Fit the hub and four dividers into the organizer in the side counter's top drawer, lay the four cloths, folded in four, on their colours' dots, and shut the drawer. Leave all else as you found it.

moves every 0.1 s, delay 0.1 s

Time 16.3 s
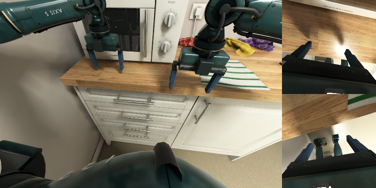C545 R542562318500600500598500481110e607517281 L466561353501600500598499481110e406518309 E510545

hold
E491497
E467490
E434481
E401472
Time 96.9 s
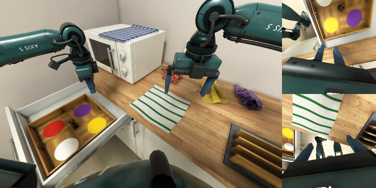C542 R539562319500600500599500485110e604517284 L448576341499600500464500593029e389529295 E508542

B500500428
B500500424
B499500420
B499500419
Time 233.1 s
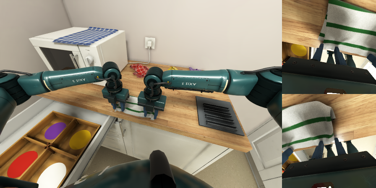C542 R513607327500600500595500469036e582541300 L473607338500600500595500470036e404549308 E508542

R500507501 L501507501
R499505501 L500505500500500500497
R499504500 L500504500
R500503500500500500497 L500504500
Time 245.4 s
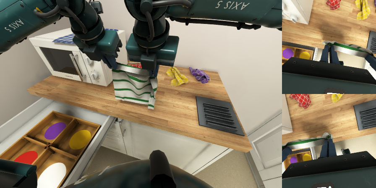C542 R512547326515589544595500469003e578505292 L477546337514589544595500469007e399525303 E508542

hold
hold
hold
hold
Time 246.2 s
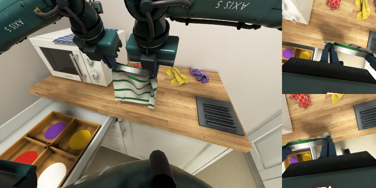C542 R512547326515589544595500469003e578505292 L477546337514589544595500469007e399525303 E508542

hold
hold
hold
hold
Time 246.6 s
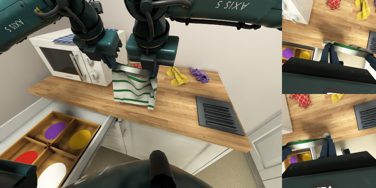C542 R512547326515589544595500469003e578505292 L477546337514589544595500469007e399525303 E508542

hold
hold
hold
hold
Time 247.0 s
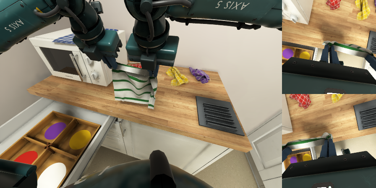C542 R512547326515589544595500469003e578505292 L477546337514589544595500469007e399525303 E508542

hold
hold
hold
hold
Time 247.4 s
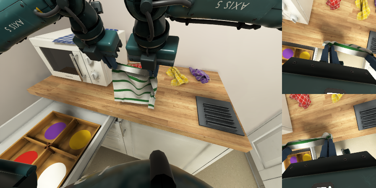C542 R512547326515589544595500469003e578505292 L477546337514589544595500469007e399525303 E508542

hold
hold
hold
hold
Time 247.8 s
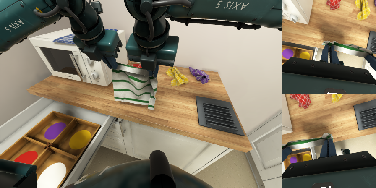C542 R512547326515589544595500469003e578505292 L477546337514589544595500469007e399525303 E508542

R502502494 L500501494499500501500
R504504486498500500500 L501503487498500501500
R505505479497500500500e506496496 L502504480498499501500
R506506474496501500500e507490492 L503505475497499502500
R506507471495501501500e508488490 L504506472496499502500
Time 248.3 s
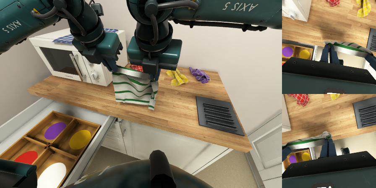C542 R513548321514590542595500469003e579504292 L478547332514590542595500469007e400525304 E508542

R506508471495500501500e508492492 L504507473496500502500
R506509473495500501500 L503508474496500501500
R506511475495500501500 L504510475496499501500
R507517483496501500500 L505516483496499502500
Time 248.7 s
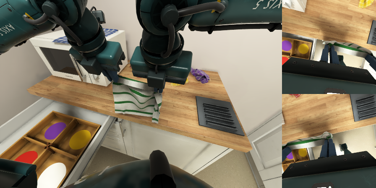C542 R515551308512593536595500469003e583501288 L480550319512592536595500469007e402523305 E508542

R508523491496501500500 L506523492496500502500
R508528496495500501500 L507527497496500502500
R509528497495500501500 L507528498496499502500
R509528496496500501500 L507527497496499501500
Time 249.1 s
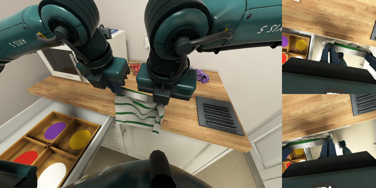C542 R517560305511594531595499469003e586505290 L483559316510594532595500469007e405526307 E508542

R508528496496500501500 L506528496496500501500
R508528496496500501500 L506528497497500501500
R509527498496500501500 L507526499497500502500
R508521506 L506521506
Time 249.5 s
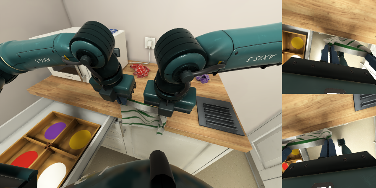C542 R521571303509596526595499469003e590512291 L486570314509596526595500469007e407532310 E508542

R507515515 L504514515499500501500
R506510522 L503510523e502503501
R505507526499500500500 L504507527
R505506527 L504505528
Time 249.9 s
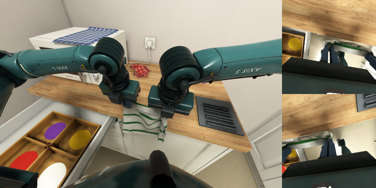C542 R523578309509597524595499469003e593518292 L488577320508597524595500469007e409535311 E508542

R506507527 L503506528
R506506527 L503506528
R505506528 L503506528
R505506528 L503505528
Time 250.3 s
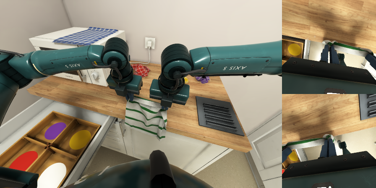C542 R526581321508597523595499469003e594522293 L491580332508597524595500469007e412537313 E508542

R504505527 L502505528
R503505527 L502504529500499501500
R503505528 L501504529
R503505529 L501504529
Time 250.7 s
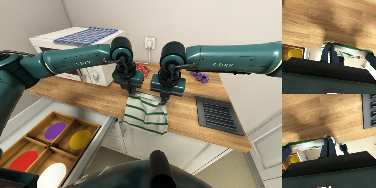C542 R527583333509597523595499469003e592524294 L492582344507597524595500469007e415538314 E508542

R503504528 L501504529
R503504528 L501504529
R503505528 L501504528
R503505528 L501504528
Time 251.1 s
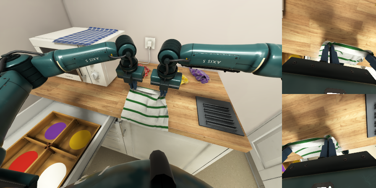C542 R528584343509597523595499469003e589526296 L493583354507597524595500470007e418539316 E508542

R503505528501500499500 L501505529501500500500
R503506528503500499500 L501506529503500500500
R503507529504500499500 L501506529504500499500
R503507529505500498500 L501506529505499499500
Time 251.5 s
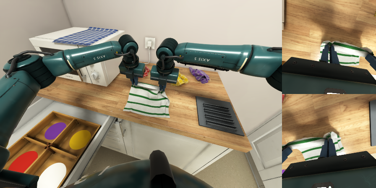C542 R529587357509596526595499469003e584529299 L494586367508596526595500469007e424541317 E508542

R503507527505500498500 L501506528505499499500
R503506522 L501505523504500499500
R502504515502500499500 L500504516503500499500
R502502508 L499502509
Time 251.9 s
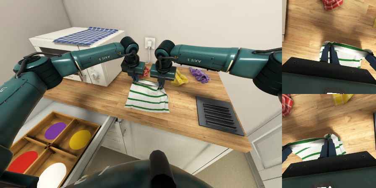C542 R530589366511595530595499469003e580531300 L495588377510595530595500469007e427542318 E508542

R501501503
hold
hold
hold
R500503496499500500500 L498502496499499501500
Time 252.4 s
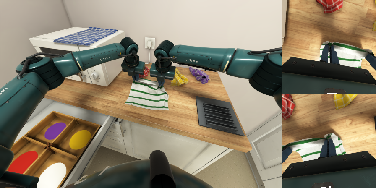C542 R530589368511594531595499469003e579531301 L495588379510594532595500469007e428542318 E508542

R500505492497500501500 L498504491497499502500
R499508487494499502500 L497506487495499502500
R499510484493499502500 L496507484494499502500
R498511483493499502500 L496509482493498503500
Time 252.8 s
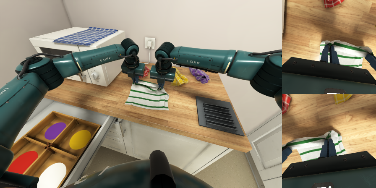C542 R529592363509596525595499470003e581533300 L494591374508596526596500470007e427543318 E508542

R498511484493499501500 L496510483493498503500
R498512484493499501500 L496511483494499502500
R498512485493499501500 L496512484494499502500
R497512484493498502500 L496512483494498502500
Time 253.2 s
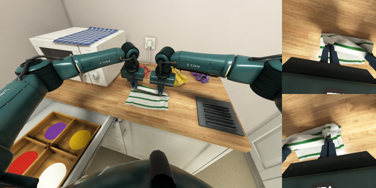C542 R528597358506598517596499471003e582534300 L493595368505598518596500472007e426544318 E508542

R498511485494498502500 L496512484494498502500
R498511485494499501500 L496511484494498502500
R497512484493499501500 L496512483493498502500
R497512485493499501500 L496512484494498502500
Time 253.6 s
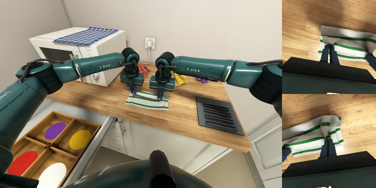C542 R527601351504600508596499474003e583537300 L492599361502600510597500474007e425546317 E508542

R497512485494499502500 L496512484494499502500
R497511484495499501500 L496511484495499502500
R497510485497499501500 L497510484496499501500
R498508488498499500500 L497508487
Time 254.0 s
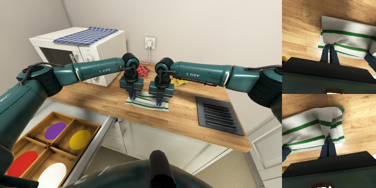C542 R525607344501600500597499475003e584541300 L490605353500600501597501476006e424549317 E508542

R499506492 L498506491
L499503496
hold
hold
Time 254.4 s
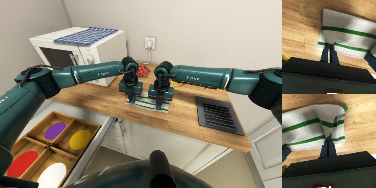C542 R525608342501600499597499476003e584542299 L490606351500600500597500476006e422550316 E508542

R500500499 L499500500
R500500498 L499500499
R499500497 L499501498
R499499496 L499501497
R498499495 L498501497
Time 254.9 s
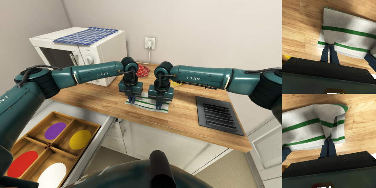C542 R525608341501600499597499476003e585542299 L489607350500600500597500476006e422550316 E508542

R499500495 L498501497
R499500497 L498501497
R499500498
hold
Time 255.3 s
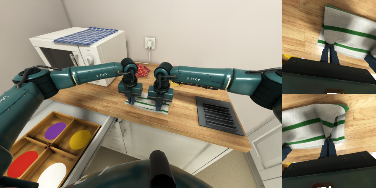C542 R524608340501600499597499476003e585541299 L489607349500600500597500476006e421550316 E508542

R500500499
L500500500
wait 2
R500501500 L500501500
R500502500 L500502500
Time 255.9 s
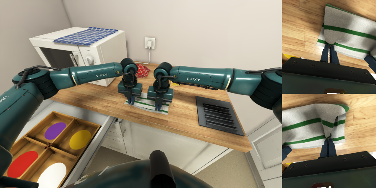C542 R524608339501600499597499476003e585541299 L489607349500600500597500476006e421550316 E508542

R500503500 L499503500
R501503500 L499503500
L499503500
R501502499500500500510 L500502500500500501505
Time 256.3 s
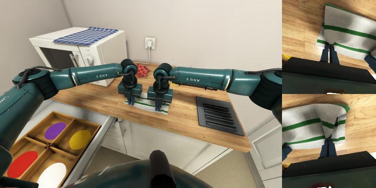C542 R524609339501600499597499476003e585542299 L489608349500600500597500476006e421551316 E508542

R502501499 L498501501
R503501499500500500514 L497500501500500500509
R504500499 L496500501
R505500499500500500510 L497500501500500500508
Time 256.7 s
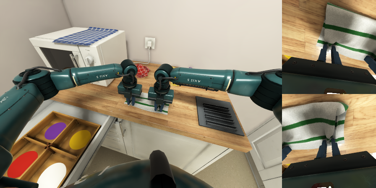C542 R525609339501600499597499476021e586542299 L488609349499600501597501476019e420551316 E508542

R505500499 L497500501
R505500499500500500511 L496501501500500500507
R505500499 L496502500
R505500499500500500511 L496502500500500500508
